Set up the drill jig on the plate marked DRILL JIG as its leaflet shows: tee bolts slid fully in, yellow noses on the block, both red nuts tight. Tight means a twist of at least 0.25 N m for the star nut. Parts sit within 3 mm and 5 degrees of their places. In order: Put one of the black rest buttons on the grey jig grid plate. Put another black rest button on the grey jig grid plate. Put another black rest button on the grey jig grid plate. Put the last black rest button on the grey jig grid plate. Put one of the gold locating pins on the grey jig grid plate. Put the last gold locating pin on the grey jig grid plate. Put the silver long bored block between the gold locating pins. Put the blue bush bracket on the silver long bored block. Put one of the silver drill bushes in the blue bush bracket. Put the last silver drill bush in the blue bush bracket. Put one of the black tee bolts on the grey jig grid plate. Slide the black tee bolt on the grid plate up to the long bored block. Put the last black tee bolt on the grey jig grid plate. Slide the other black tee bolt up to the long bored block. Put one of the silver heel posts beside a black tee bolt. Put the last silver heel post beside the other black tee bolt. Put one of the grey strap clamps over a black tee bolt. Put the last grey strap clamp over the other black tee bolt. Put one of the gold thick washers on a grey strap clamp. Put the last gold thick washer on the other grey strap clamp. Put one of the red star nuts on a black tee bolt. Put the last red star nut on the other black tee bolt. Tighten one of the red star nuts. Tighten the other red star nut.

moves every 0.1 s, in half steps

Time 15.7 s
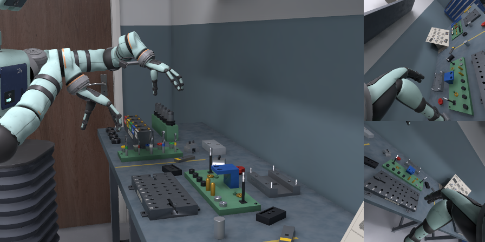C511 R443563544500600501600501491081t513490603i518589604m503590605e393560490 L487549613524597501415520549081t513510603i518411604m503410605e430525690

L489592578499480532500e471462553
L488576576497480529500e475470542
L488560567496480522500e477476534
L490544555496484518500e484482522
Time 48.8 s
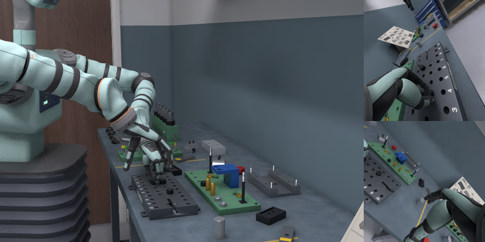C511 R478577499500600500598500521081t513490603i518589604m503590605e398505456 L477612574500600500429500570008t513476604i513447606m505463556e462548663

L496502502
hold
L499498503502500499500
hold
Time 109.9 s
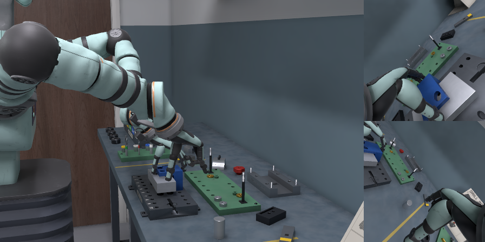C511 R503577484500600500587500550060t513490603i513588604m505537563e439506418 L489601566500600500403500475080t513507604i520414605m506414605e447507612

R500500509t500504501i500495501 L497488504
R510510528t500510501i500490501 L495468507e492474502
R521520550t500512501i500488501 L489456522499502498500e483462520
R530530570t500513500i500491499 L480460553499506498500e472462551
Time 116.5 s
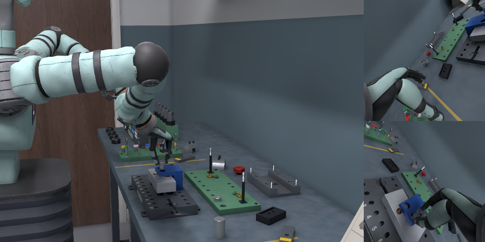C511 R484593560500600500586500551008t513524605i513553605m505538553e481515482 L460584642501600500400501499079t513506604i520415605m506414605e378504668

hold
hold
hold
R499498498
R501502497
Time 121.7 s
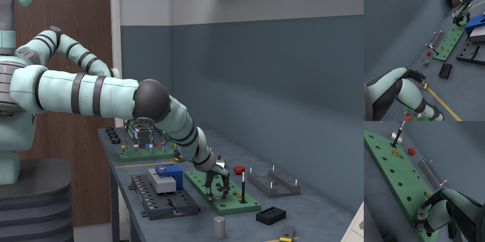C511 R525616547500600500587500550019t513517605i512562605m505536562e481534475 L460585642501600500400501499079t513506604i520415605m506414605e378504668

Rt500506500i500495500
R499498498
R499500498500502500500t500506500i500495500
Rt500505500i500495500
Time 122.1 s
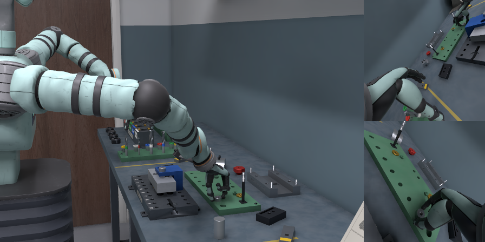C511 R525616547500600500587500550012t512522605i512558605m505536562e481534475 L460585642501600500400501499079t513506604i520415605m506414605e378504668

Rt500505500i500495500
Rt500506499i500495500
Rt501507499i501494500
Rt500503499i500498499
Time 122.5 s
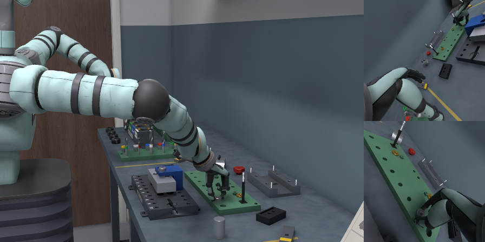C511 R525616547500600500587500550008t513525605i512555606m505536562e481534475 L460585642501600500400501499079t513506604i520415605m506414605e378504668

Rt501506498i501494498
R498498496t501511497i502490497m500500498
R498486496t501513497i502488497m500500497
R499472498t501512497e501480497
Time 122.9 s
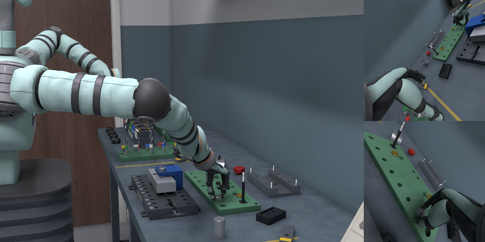C511 R525614547500600499587500550007t513526605i513555605m505536560e481534475 L460585642501600500400501499079t513506604i520415605m506414605e378504668

R497454499m500500497e501466497
R497438499e500458491
R497418499e498448488
R489408501500498500500m500500497e496440488
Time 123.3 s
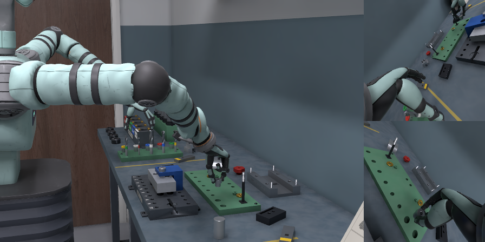C511 R525599548500600500587500550007t513526605i513555605m506536557e481524473 L460585642501600500400501499079t513506604i520415605m506414605e378504668

R459420517e496444500
R429444532e497458511
R411468542m500500498e499474525
R402482546e501484533
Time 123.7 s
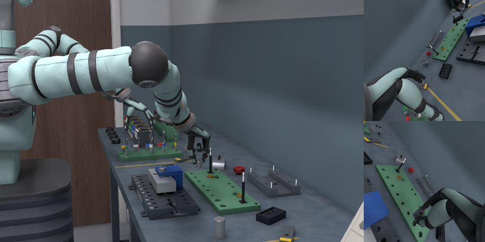C511 R509589555501600500586500551007t513526605i513555605m506537554e480515474 L460585642501600500400501499079t513506604i520415605m506414605e378504668

R400486545e502490542
R401490544m500501499e500488552
R408496543e499490555
R416506537e498500557
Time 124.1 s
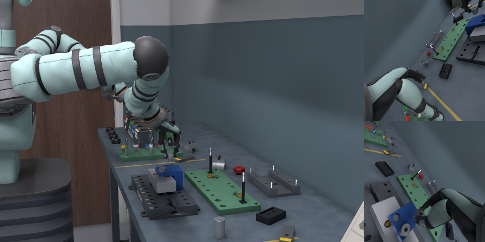C511 R488588565501600500586500551007t513526605i513555605m506537553e480512485 L460584642501600500400501499079t513506604i520415605m506414605e378504668

R442520523
R472530510
R489518501
R498504496
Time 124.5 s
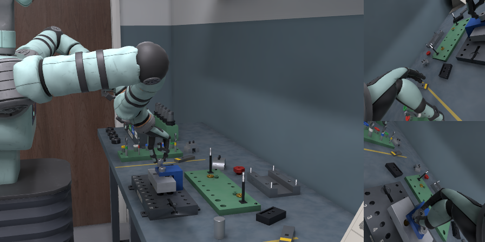C511 R482593568500600500586500551008t513526605i513555605m506537553e480515491 L460585642501600500400501499079t513506604i520415605m506414605e378504668

hold
hold
hold
R497502499
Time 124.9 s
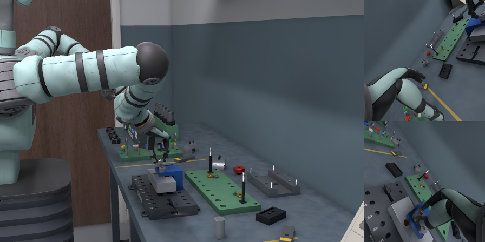C511 R482593568500600500586500551008t513526605i513555605m506537553e480515491 L460585642501600500400501499079t513506604i520415605m506414605e378504668

R496506497
R498506496
R500506496
R498508496
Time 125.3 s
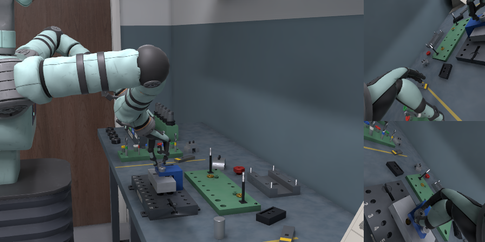C511 R482596568500600500586500551008t513526605i513555605m506537553e480517492 L460585642501600500400501499079t513506604i520415605m506414605e378504668

R498506496
R499506498502500499500
R499506498
hold
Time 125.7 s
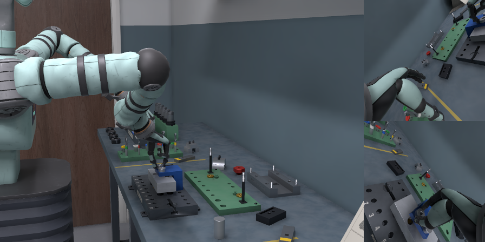C511 R482597568500600500586500551008t513526605i513554605m506537553e481519492 L460585642501600500400501499079t513506604i520415605m506414605e378504668

hold
R499496498
hold
hold
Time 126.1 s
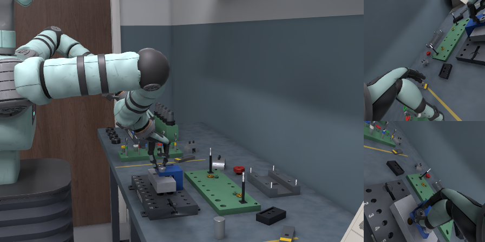C511 R482597568500600500586500551008t513526605i513555605m506537553e481519492 L460585642501600500400501499079t513506604i520415605m506414605e378504668

hold
R498500496t501511497i501490497
Rt501505499i501495499
R498500496t500499500i500501500
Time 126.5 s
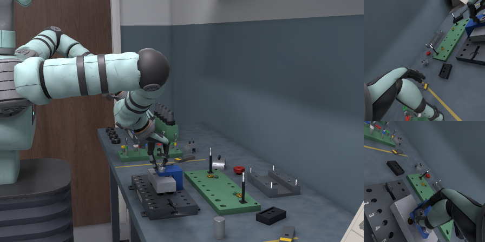C511 R482597568500600500586499551008t513525605i513555605m506537553e481519492 L460585642501600500400501499079t513506604i520415605m506414605e378504668

hold
Rt500499500i500502500
Rt500498500i500503500
Rt500497499i500505500
Rt500493499i500508500m500499504
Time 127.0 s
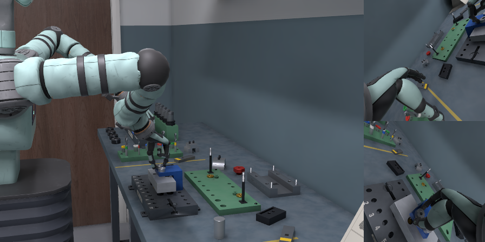C511 R482597568500600500586499551013t513522605i513557605m506537553e481519492 L460585642501600500400501499079t513506604i520415605m506414605e378504668

Rt500495499i500509500m500500505
Rt500497500m500500505
Rt500502500i499503500m500500506
R501484497501502502500t500505500i499497500
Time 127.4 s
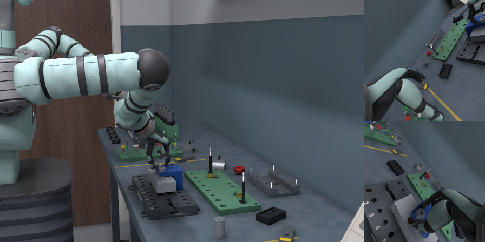C511 R482597568500600500586500551019t513519604i513563605m506537560e481519492 L460585642501600500400501499079t513506604i520415605m506414605e378504668

R504464495504502503500t500505500
R527458483506504503500i500496500
R558464468510506506500i500496500
R577476458514508509500i500496500
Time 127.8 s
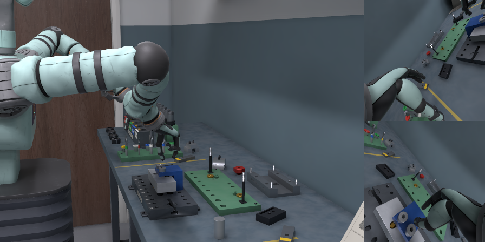C511 R491590564496600506588500547012t513523604i512558605m506537562e481515483 L460585642501600500400501499079t513506604i520415605m506414605e378504668

R589490454515510508500t500499500i500501500
R591496453517510507500t500504499i501497499
R591498455520510508500t500501500i500498500e494512445
R591498455520512508500t500503500i500497500
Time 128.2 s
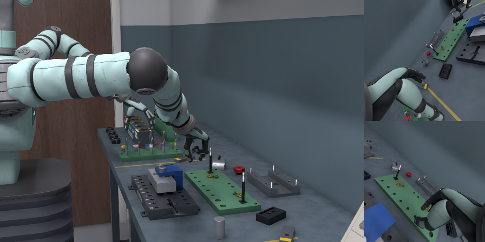C511 R512589554491598520592500540009t513524604i513556605m506537562e480518469 L460585642501600500400501499079t513506604i520415605m506414605e378504668

R589496454519512506500t501505499i501494499m500500498
R589496454519512506500t500499500i500501500m499500500
R589500454519512506500i500501501
R589504454516510505500m500500501
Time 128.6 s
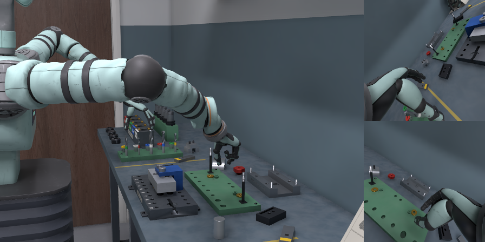C511 R532590545488593534595501532009t513525604i513556605m505537562e479521463 L460584642501600500400501499079t513506604i520415605m506414605e378504668

R587510455515510503500
R564534467514508502500
R533562481512506501500
R510566493507504501500
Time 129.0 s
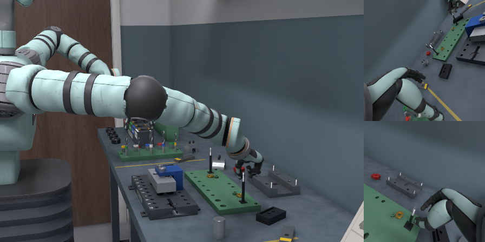C511 R544599539488589544596500527010t513524604i513556606m505537562e479531464 L460585642501600500400501499079t513506604i520415605m506414605e378504668

R499550498
R496526500
R496506500
R496500500
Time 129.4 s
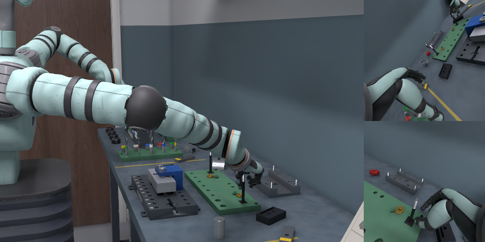C511 R544605539488589544596500527010t513524604i513556606m505537562e479536465 L460584642501600500400501499079t513506604i520415605m506414605e378504668

hold
hold
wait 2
R496496500
hold
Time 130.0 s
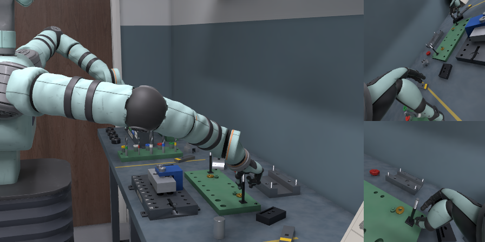C511 R544605539488589544596500527010t513524604i513556606m505537562e479536465 L460585642501600500400501499079t513506604i520415605m506414605e378504668

hold
R497510506
R495522512500502500500e503510523
R495524512
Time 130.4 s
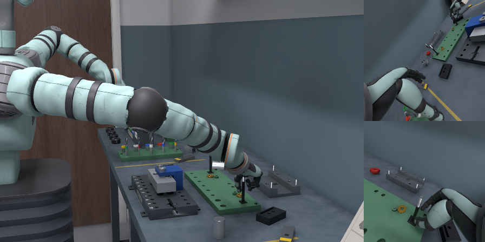C511 R544608541488589544597500526010t513524604i513556606m505537562e479537467 L460584642501600500400501499079t513506604i520415605m506414605e378504668

R492522511
R493518508
R496510505
R496504502
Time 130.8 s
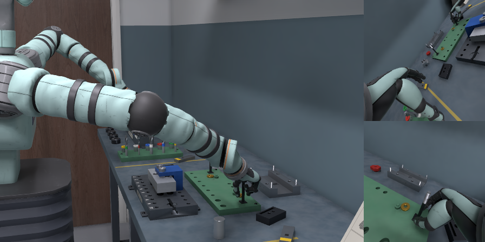C511 R543612543488589544597500526010t513524604i513556606m505537562e479540470 L460585642501600500400501499079t513506604i520415605m506414605e378504668

hold
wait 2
Rt500504501i500494500
R496496497
Rt500505500i500494500
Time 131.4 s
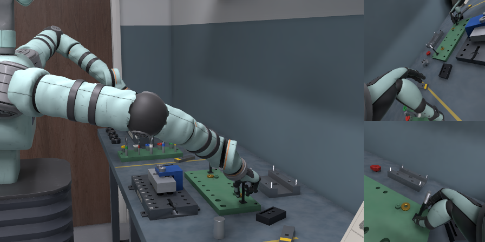C511 R543612543488589544597500526006t513526605i513552606m505537562e479540470 L460585642501600500400501499079t513506604i520415605m506414605e378504668

Rt500506500i501494500
Rt500506500i501494500
Rt500505500i501493500
Rt500503499i500496499
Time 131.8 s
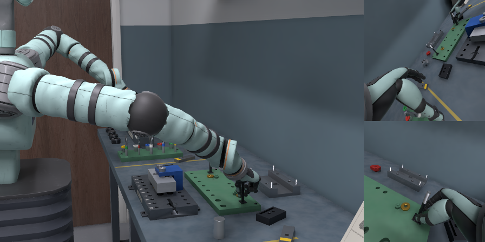C511 R543612543488589544597500526000t513530605i514548607m505537562e479540470 L460585642501600500400501499079t513506604i520415605m506414605e378504668

Rt500506497i501492497m500500498
Ri501494497m500500497
hold
Rt501508498i501497498m500500497
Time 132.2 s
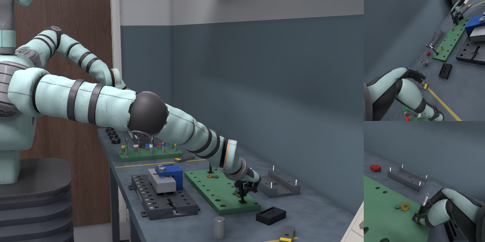C511 R543612543488589544597500526000t512529605i514544606m506537559e479540470 L460585642501600500400501499079t513506604i520415605m506414605e378504668

hold
R496496497
R496486497i500497498m500500498
R495478498
R497480499
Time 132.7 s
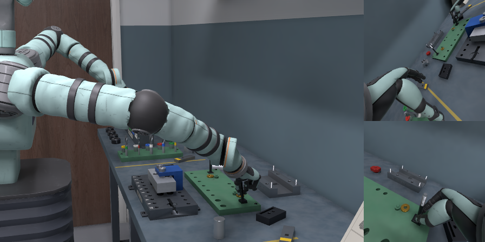C511 R543610543488589544597500526000t512528605i514544606m506537556e480538469 L460585642501600500400501499079t513506604i520415605m506414605e378504668

R497490499
hold
hold
R493480495504498503500
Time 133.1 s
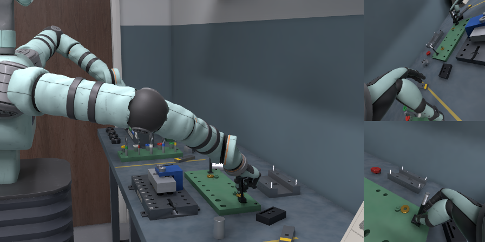C511 R543609543488589544597500526000t512528605i514544606m506537556e480538469 L460585642501600500400501499079t513506604i520415605m506414605e378504668

R484466490508498503500
R464468478518496504500
R444476466523494506500
R435482462524492508500
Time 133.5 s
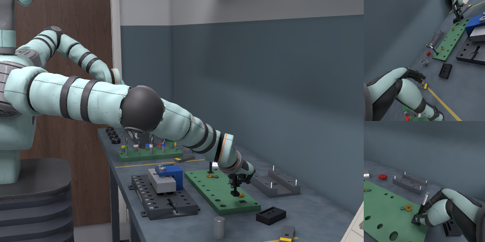C511 R536604539484583553596500529000t512528605i514544606m506537556e477536458 L460585642501600500400501499079t513506604i520415605m506414605e378504668

R437486465522492509500
R450490474516494505500
R466492482511496503500
R480494492
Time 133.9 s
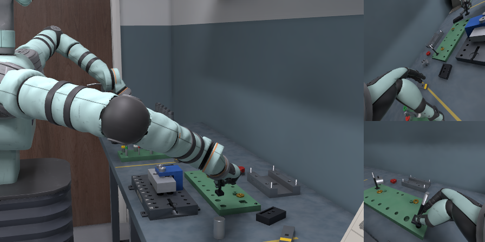C511 R526602533479575562594500533000t512528605i514544606m506537556e471539446 L460584641501600500400501499079t513506604i520415605m506414605e378504668

hold
hold
hold
R497496499t502508498i500498499 B499500500
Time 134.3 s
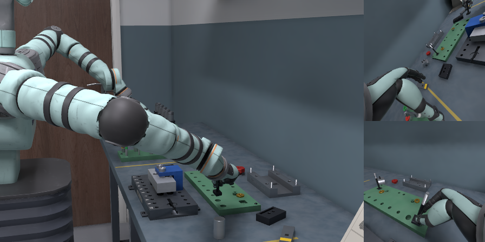C511 R525601533478575563594500533000t512528605i514544606m506537556e471539445 L460585642501600500400501499079t513506604i520415605m506414605e378504668

B491500500
B478500500
B470501501
B473501501
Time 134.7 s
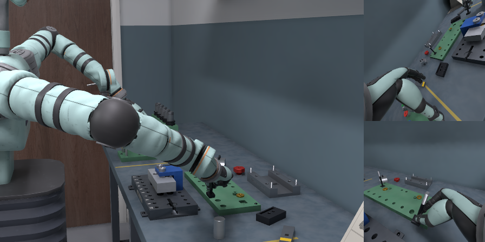C511 R518602531477574563594500533000t513528605i514544606m506537556e463538443 L453585640500600500400500499079t513506604i520415605m506414605e369504666

B485500500
hold
hold
hold
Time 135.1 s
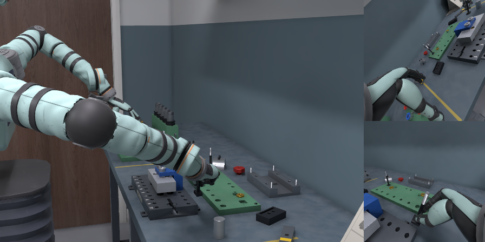C511 R513601530478575563594500533000t513528605i514544606m506537556e459539443 L448584639501600500400501499079t513506604i520415605m506414605e367504665

hold
hold
hold
hold
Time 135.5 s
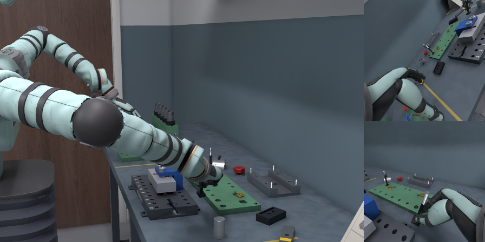C511 R513601530478575563594500533000t513529605i514544606m506537556e459538442 L448584639501600500400501499079t513506604i520415605m506414605e366504665

hold
hold
R486504491500498500500
R462504479
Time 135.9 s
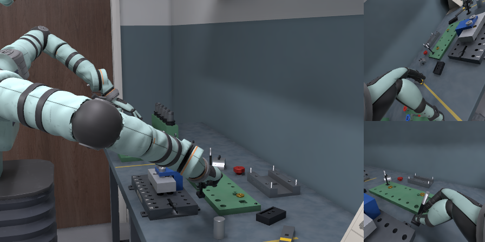C511 R513602530477575563594500534000t513529605i514545606m506537556e459539441 L449585639500600500400500499079t513506604i520415605m506414605e367504665

R443506469502496499500
R432512465500492500500
R439526469501492502500
R451538476501494502500
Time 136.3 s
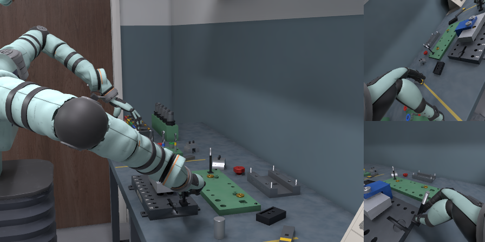C511 R500606523475574562593500538000t513529605i514545606m506537556e454538433 L448584639501600500400501499079t513506604i520415605m506414605e366504665

R471538488
R490530498500498500500
R496516502
R496502500
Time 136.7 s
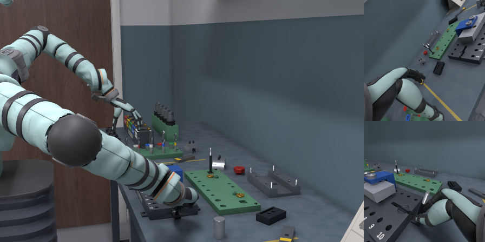C511 R497613521473574562592500539000t513529605i514545606m506537556e451544432 L449585639500600500400500499079t513506604i520415605m506414605e366504665

hold
hold
hold
R498498501501502502500
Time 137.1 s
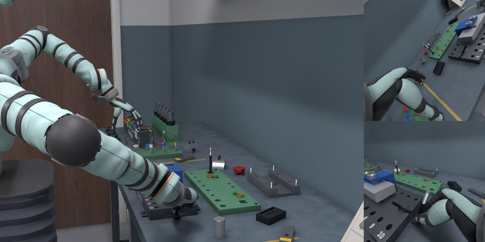C511 R497613521474574562592500539000t513529605i514545606m506537556e451544432 L449584639501600500400501499079t513506604i520415605m506414605e366504665

R497498504503504501500
R497498506e505494506
R495498507e505500506
R497500506e506498508
